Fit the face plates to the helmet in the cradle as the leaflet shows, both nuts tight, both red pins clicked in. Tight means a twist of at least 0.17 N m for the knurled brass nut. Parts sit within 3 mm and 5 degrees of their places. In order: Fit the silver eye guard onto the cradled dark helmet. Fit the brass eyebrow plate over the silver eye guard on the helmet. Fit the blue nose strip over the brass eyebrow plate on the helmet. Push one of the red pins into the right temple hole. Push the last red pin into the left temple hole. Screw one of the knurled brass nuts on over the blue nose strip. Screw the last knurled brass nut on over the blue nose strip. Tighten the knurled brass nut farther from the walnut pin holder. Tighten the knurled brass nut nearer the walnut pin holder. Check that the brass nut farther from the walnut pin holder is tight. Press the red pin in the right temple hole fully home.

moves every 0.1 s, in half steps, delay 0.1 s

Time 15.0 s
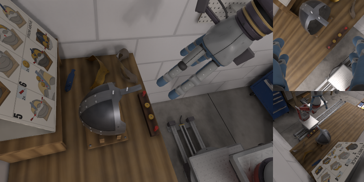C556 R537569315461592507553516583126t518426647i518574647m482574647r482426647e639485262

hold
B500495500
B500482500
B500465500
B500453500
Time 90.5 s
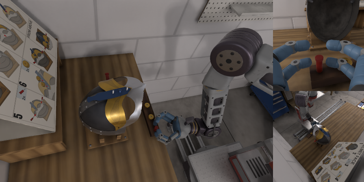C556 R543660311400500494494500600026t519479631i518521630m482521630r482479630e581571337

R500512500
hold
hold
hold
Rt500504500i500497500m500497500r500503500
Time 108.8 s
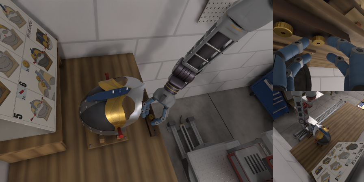C556 R540662324462579452578499437027t518479646i518521647m482521647r482479647e586522336

Rt500504500i500495500m500495500r500505500
Ri500496499m500497499r500504499
Rt500508496i500486494m500489495r500513495
Rt500515494i500477490m500481491r500520491
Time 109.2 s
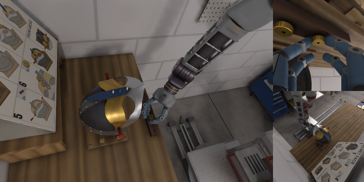C556 R540662324462579452578499437020t518482647i518518647m482513645r482487645e586522336

Rt500517493i500475489m500481491r500520491
Rt500518493i500475489m500486494
Ri500475489
hold
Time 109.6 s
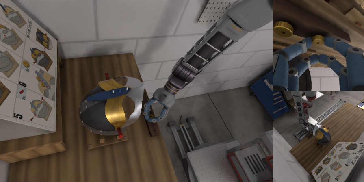C556 R540662324462579452578499437018t518483646i518517646m482505642r482494642e586522336

hold
R500490500
R500480500
R500474500
R500470500
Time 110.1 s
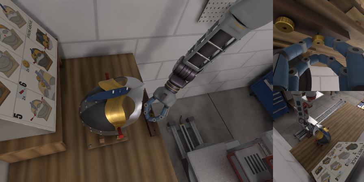C556 R540659324462579452578499437018t518483646i518517646m482505642r482494642e587519335

R498454498
R498436496
R500414486
R499398478498502502500
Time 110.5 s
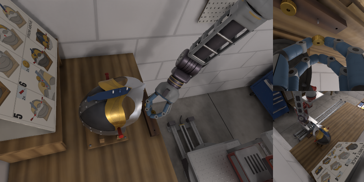C556 R540647323462579452578499437018t518483646i518517646m482505642r482494642e591508331

R495388473
R493386475
R487386478500502500500
R480386481498502502500
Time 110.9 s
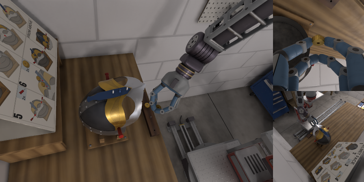C556 R539623318460579453576500436018t518483646i518517646m482505642r482494642e599490320

R465390486498502502500
R453396490498504500500
R432410496
R415426504500504500500
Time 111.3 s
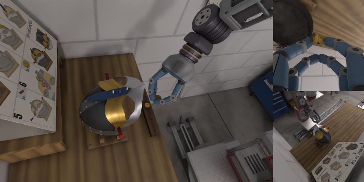C556 R529602316459578453575500434018t518483646i518517646m482505642r482494642e606481310

R402448508500504500500
R400466510500504500500
R404484513
R412494512500504500500
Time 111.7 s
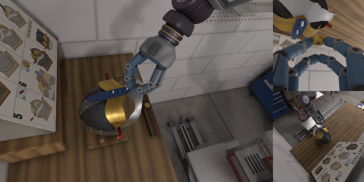C556 R509594318459579454573499432018t518483646i518517646m482505642r482494642e599485309

R424504511
R439516509
R463530506500502500500
R486536502
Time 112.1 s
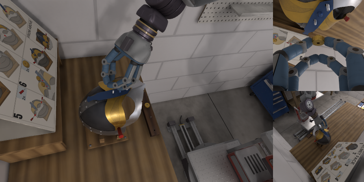C556 R496597320458579455572499431018t518483646i518517646m482505642r482494642e591493311

R498524502
hold
hold
R500500500
